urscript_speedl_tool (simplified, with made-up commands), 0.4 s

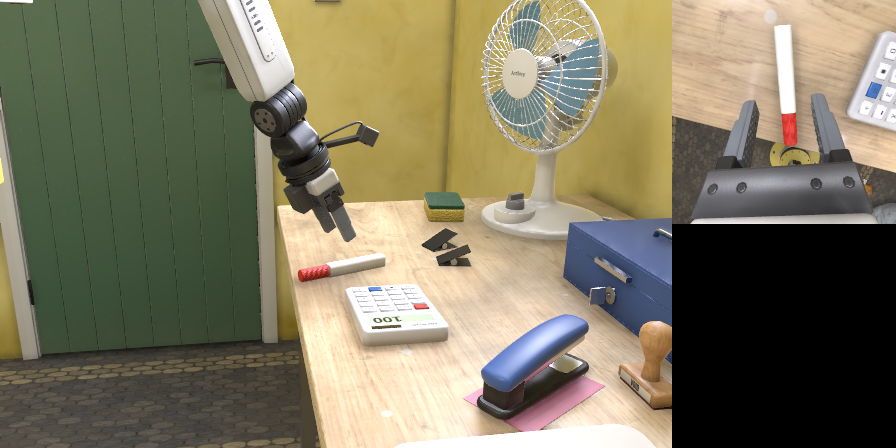R 2 282 865, 40 90 18, 51 -5 -86, 45. Camera 352, 0 30 95, 100 0 0

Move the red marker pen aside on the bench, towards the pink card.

speedl(in_tool([-0.029, 0.002, 0.052, -0.04, -0.04, 0.07]), a=5)
rq_move(86)
